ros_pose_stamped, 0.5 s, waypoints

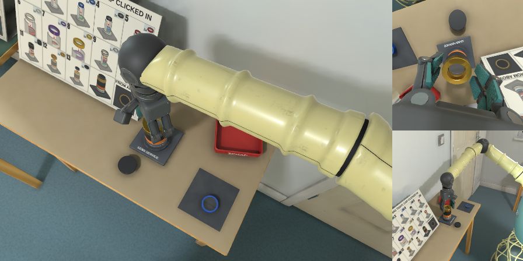R 696 65 850, 0 0 -100, 70 71 0, 68. Camera 429 -64 1460, 41 4 -91, 26 -96 8
pose: {position: {x: 0.6956, y: 0.0654, z: 0.8495}, orientation: {x: -0.380, y: -0.925, z: 0.001, w: 0.001}}
gripper: {position: 0.0685}

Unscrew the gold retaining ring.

pose: {position: {x: 0.6963, y: 0.0642, z: 0.8498}, orientation: {x: -0.802, y: -0.598, z: 0.003, w: 0.000}}
